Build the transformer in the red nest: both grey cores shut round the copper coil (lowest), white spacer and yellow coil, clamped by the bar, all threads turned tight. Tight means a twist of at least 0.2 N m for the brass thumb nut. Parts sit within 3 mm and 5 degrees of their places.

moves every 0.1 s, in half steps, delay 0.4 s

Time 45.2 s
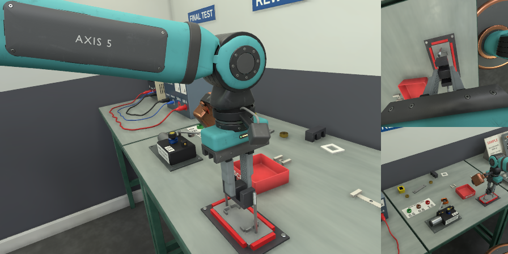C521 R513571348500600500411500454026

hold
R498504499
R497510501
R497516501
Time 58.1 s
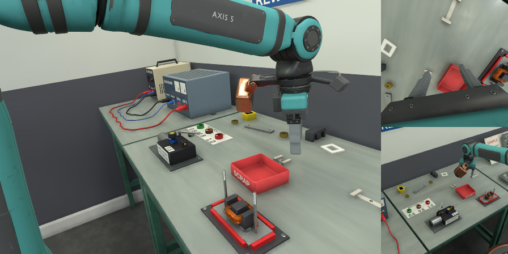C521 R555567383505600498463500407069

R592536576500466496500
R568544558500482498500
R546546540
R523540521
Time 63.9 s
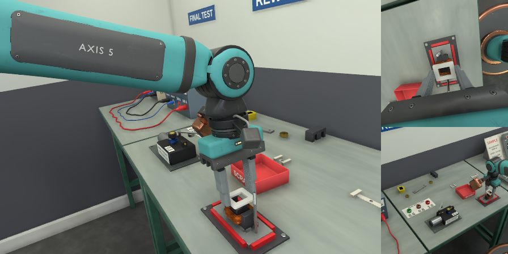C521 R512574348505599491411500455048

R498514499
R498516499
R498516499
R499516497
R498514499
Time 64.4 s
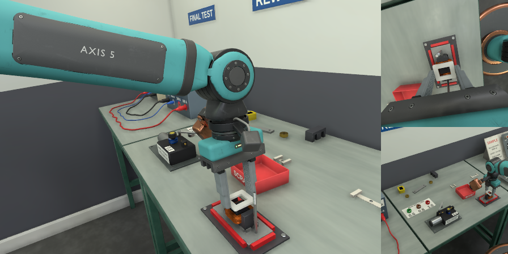C521 R512576348505599491411500455048

R498510499
hold
hold
hold
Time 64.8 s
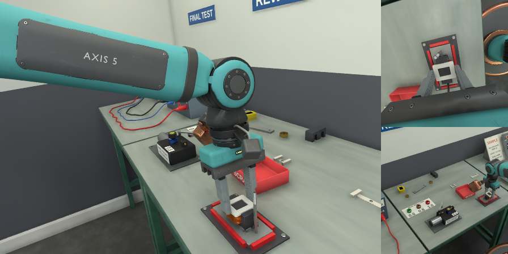C521 R512579348505599491411500455048

R498498499500500500513
hold
hold
hold
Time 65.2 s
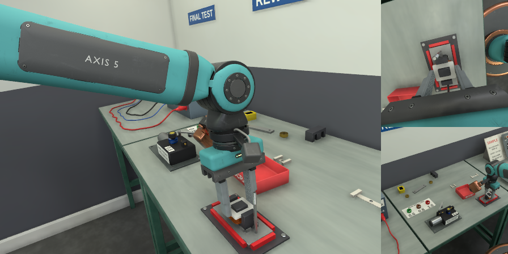C521 R512580348505599491411500455048

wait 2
R498486499
R498468499
R500434500
R501408503
R505398519500504500500
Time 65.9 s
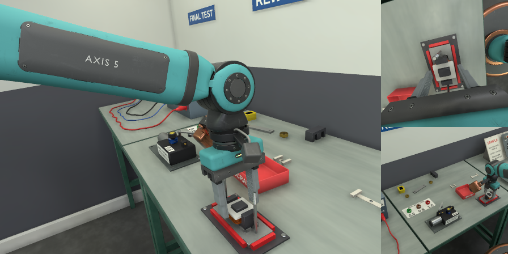C521 R512580348505599491411500455061

R510406541500508500508
R520434580500520500500
R528460611500534500500
R533486636502558501500
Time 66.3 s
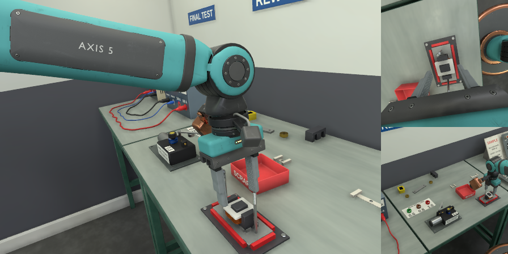C521 R513571348505599491411500455061

R536500648504578502500
R536508648504594500500
R535510646504604499500
R533510644504610498500
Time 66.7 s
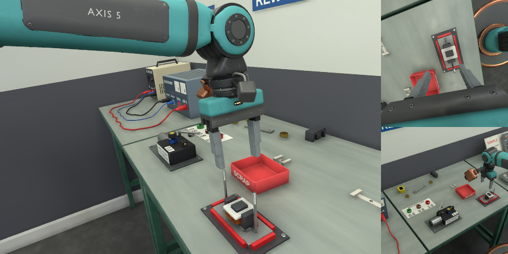C521 R515559359504599490407500464069

R533510644506612498500
R534512644506612499500
R534510642506612498500
R534510642503612498500
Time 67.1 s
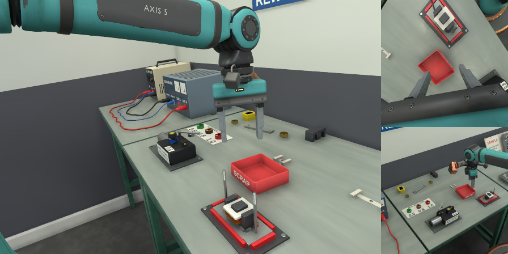C521 R522559384499600491401500513069

R533510640503612497500
R534510643502612497500
R534510641502612496500
R535510640501612496500
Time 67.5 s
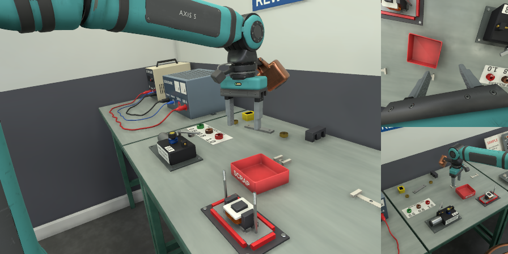C521 R528561408495600495430500571069

R533510641501612496500
R534508642500614496500
R535508642499612496500
R536508642499610496500
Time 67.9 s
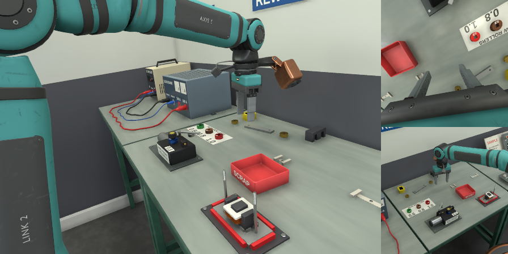C521 R534563432495600499488500599069

R535510644498604497500
R535514642499592498500
R535518639500574500500
R531526625500552500500
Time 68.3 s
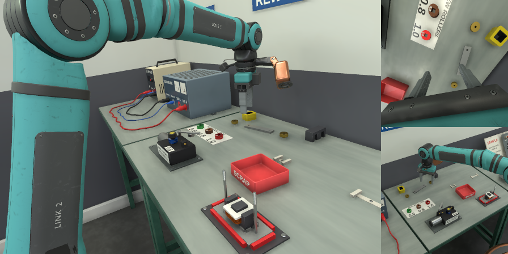C521 R540565456498600501552500585069

R525532607500534500500
R518538577
R512540551
R508534526502502501500
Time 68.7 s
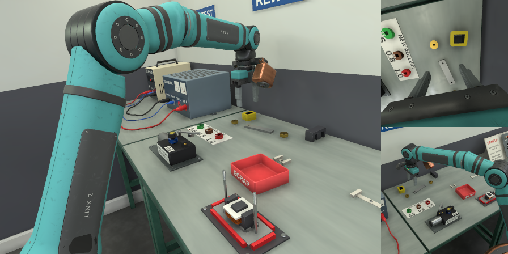C521 R546567481500600500589500545069

R505526510
R501514503
hold
hold
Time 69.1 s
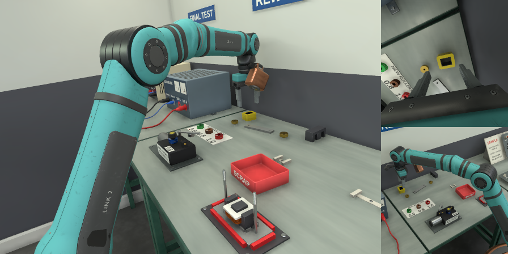C521 R550574496500600499595500531069

hold
hold
hold
hold
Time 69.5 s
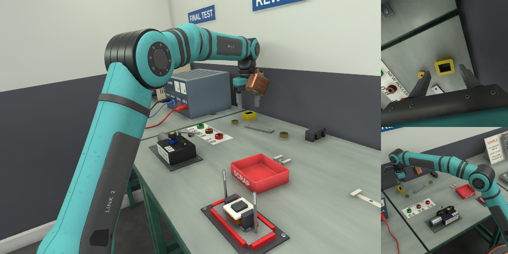C521 R550577498499600500595501531069

R502496494
hold
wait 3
R499508497
R499520497500500500491
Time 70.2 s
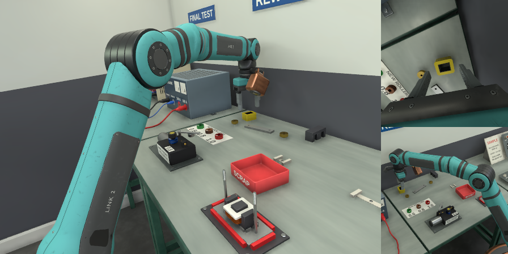C521 R551577498499600500595501531069

R501536498
R501542498
R501538498
R499526497
hold
